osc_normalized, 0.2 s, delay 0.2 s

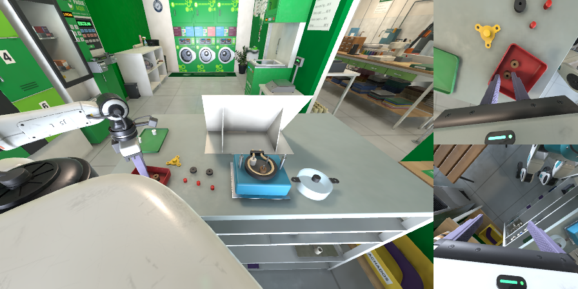R 397 -333 1138, 0 0 -100, 0 100 0, 128. L 165 514 903, 0 0 -100, -20 -98 0, 33. Base. Head 48 39. Camera 127 64 1323, 52 58 -63, 74 -67 0

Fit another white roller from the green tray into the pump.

[0.000, 0.000, 0.000, 0.000, 0.000, 0.000, -1.00, 0.062, 0.269, 0.087, 0.001, -0.003, 0.021, 0.47, 0.000, 0.000, 0.000, 0.000, 0.000]
